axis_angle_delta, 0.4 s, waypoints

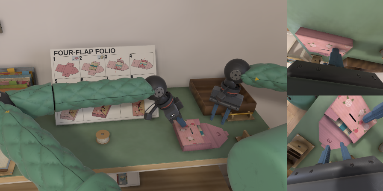R 697 66 65, -7 16 -99, 23 96 14, 32. L 666 197 44, 20 -54 -82, 94 34 0, 0. Camera -221 202 733, 83 14 -54, 19 -98 3

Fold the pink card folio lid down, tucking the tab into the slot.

right position: 1.6 -1.7 -2.2; rotation: -0.07 -0.19 0.98 28.5
left position: 0.0 0.0 -0.5; rotation: 0.82 0.57 0.04 0.4; gripper: 0.0
